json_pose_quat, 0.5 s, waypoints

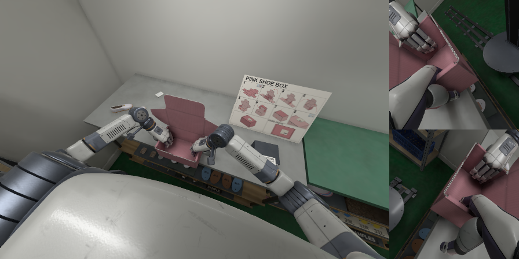R 378 77 899, -1 -22 -98, 0 98 -22, 77, tips 15 4 125, 21 96 125, 4 97 125, -13 95 121, -28 92 108. L 377 319 877, 2 11 -99, 1 99 11, 5, tips 16 -50 124, 20 -71 125, 5 -69 124, -12 -69 121, -27 -90 109. Base. Head 21 56. Camera 113 25 1532, 53 20 -82, 35 -94 0
{"right": {"position": [0.378, 0.077, 0.899], "rotation": [0.004, 0.002, -0.994, 0.109], "gripper": 0.077, "thumb": [0.015, 0.004, 0.125], "index": [0.021, 0.096, 0.125], "middle": [0.004, 0.097, 0.125], "ring": [-0.013, 0.095, 0.121], "little": [-0.028, 0.092, 0.108]}, "left": {"position": [0.377, 0.319, 0.877], "rotation": [0.011, 0.008, 0.998, 0.053], "gripper": 0.005, "thumb": [0.016, -0.050, 0.124], "index": [0.020, -0.071, 0.125], "middle": [0.005, -0.069, 0.124], "ring": [-0.012, -0.069, 0.121], "little": [-0.027, -0.090, 0.109]}, "base": [0.000, 0.000, 0.000], "head": [0.359, 0.971]}

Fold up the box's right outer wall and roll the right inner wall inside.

{"right": {"position": [0.380, 0.056, 0.897], "rotation": [0.009, -0.002, -0.993, 0.120], "gripper": 0.060, "index": [0.021, 0.084, 0.126], "middle": [0.004, 0.084, 0.125], "ring": [-0.012, 0.087, 0.121]}, "left": {"position": [0.376, 0.321, 0.864], "rotation": [0.001, 0.005, 0.999, 0.049], "gripper": 0.000, "thumb": [0.018, -0.071, 0.114], "index": [0.020, -0.068, 0.124], "middle": [0.005, -0.064, 0.123]}}
